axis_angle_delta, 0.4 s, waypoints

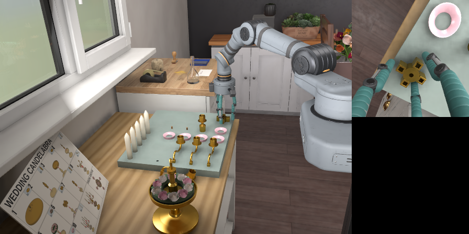R 456 -479 51, 0 1 -100, 26 97 1, 66. Camera 263 933 746, 27 -86 -43, -96 -27 -7

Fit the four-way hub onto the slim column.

position: 0.0 0.0 -0.2; rotation: -0.25 -0.21 -0.94 0.5; gripper: 3.9
